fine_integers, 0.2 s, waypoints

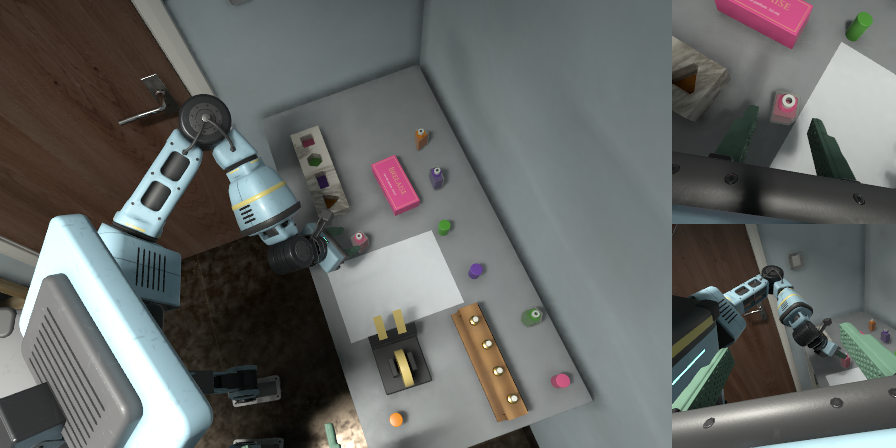R 379 -50 443, -15 99 -7, 99 15 -2, 110. L 471 368 95, 53 36 -77, 55 -83 -1, 52. Base. Camera 531 -26 1171, -7 38 -92, 99 -9 -11
37855,-5025,44250,-11538,-13188,-10494,11000,47136,36846,9538,-26592,-7984,-9522,5222,0,0,0

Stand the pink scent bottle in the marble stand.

37890,-5030,44247,-11537,-13187,-10494,11000,48721,37553,6944,-26587,-8281,-9429,4922,3,0,0
